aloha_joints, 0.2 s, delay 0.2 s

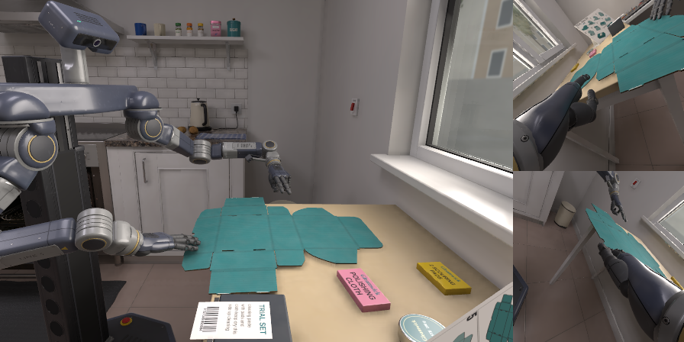R joints 87 47 -106 118 78 -58 -44, 353 -102 778, 9 23 -97, 33 91 25, 28, tips 56 104 74, 27 140 101, 4 154 101, -18 145 97, -39 121 88. L joints 70 64 -68 52 113 -82 -82, 520 410 815, 16 -30 -94, -54 77 -34, 50, tips 28 -84 87, 27 -144 97, 4 -154 102, -10 -37 58, -19 -31 62. Torso joints 476. Base. Camera 797 -693 1231, -30 92 -26, 95 32 1
[1.221, 1.124, -1.187, 0.915, 1.973, -1.430, -1.429, 0.52, 0.028, -0.084, 0.087, 0.027, -0.144, 0.097, 0.004, -0.154, 0.102, -0.010, -0.037, 0.058, -0.019, -0.031, 0.062, 1.526, 0.813, -1.848, 2.056, 1.363, -1.012, -0.771, 0.30, 0.056, 0.104, 0.074, 0.027, 0.140, 0.101, 0.004, 0.154, 0.101, -0.018, 0.145, 0.097, -0.039, 0.121, 0.088, 0.476, 0.000, 0.000, 0.000]

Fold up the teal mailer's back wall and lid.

[1.046, 1.172, -1.135, 0.615, 2.022, -1.565, -1.680, 0.53, 0.028, -0.083, 0.087, 0.027, -0.144, 0.096, 0.004, -0.153, 0.102, -0.010, -0.037, 0.059, -0.020, -0.036, 0.057, 1.542, 0.785, -1.903, 2.002, 1.344, -0.977, -0.826, 0.29, 0.055, 0.104, 0.075, 0.027, 0.143, 0.097, 0.004, 0.153, 0.102, -0.018, 0.145, 0.098, -0.040, 0.123, 0.085, 0.476, 0.000, 0.000, 0.000]
